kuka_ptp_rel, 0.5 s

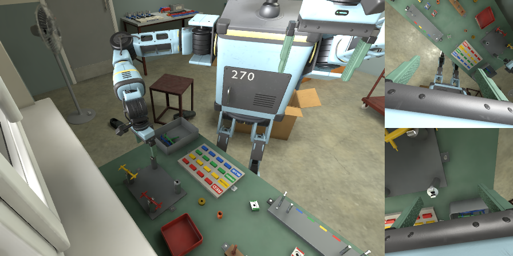R joints 101 72 -114 110 82 -66 69, 373 -395 874, -4 2 -100, -49 -87 0, 110. L joints 134 16 -82 67 -67 116 -122, 474 98 1338, -1 0 -100, 0 -100 0, 110. Torso joints 493. Base. Camera 921 -23 1509, -74 -22 -64, -29 96 1

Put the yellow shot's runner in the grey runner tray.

R: PTP_REL {A1 -0.35, A2 -6.49, A3 -0.57, A4 -7.06, A5 -16.50, A6 6.82, A7 6.95}
L: PTP_REL {A1 -0.22, A2 0.00, A3 -0.08, A4 0.02, A5 -0.03, A6 -0.10, A7 -0.03}
